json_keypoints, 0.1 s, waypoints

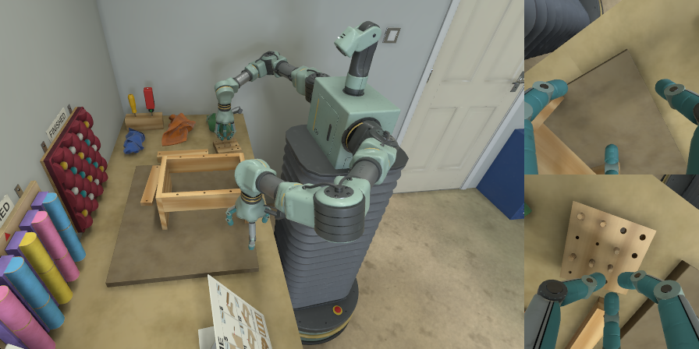R 379 -457 93, 0 1 -100, 8 100 1, 17, tips 0 -17 146, 15 8 146, -14 8 146. L 402 213 170, -1 -9 -100, 9 99 -9, 108, tips 0 62 147, 53 -32 147, -54 -31 147. Base. Camera 555 828 900, -22 -75 -63, -97 24 6
{"right": {"points": [379.2, -457.9, 213.4, 377.6, -475.7, 93.3, 380.6, -438.4, 93.6], "thumb": [0.0, -16.7, 146.4], "index": [14.6, 8.1, 146.3], "middle": [-14.5, 8.4, 146.5]}, "left": {"points": [402.6, 224.0, 289.7, 407.4, 276.8, 164.5, 395.8, 149.8, 176.0], "thumb": [0.0, 61.9, 146.6], "index": [53.3, -31.6, 146.6], "middle": [-53.8, -31.1, 146.7]}, "base": [0.0, 0.0, 0.000]}

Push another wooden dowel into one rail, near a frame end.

{"right": {"points": [379.7, -458.8, 205.6, 378.1, -475.1, 85.3, 381.2, -438.3, 85.9], "index": [14.9, 8.4, 146.5], "middle": [-14.4, 8.5, 146.3]}, "left": {"points": [399.8, 219.8, 284.1, 405.3, 283.8, 164.0, 394.7, 155.3, 164.3], "thumb": [0.0, 62.4, 146.6], "index": [53.4, -31.6, 146.5], "middle": [-54.3, -31.7, 146.5]}, "base": [0.3, 0.3, -0.001]}
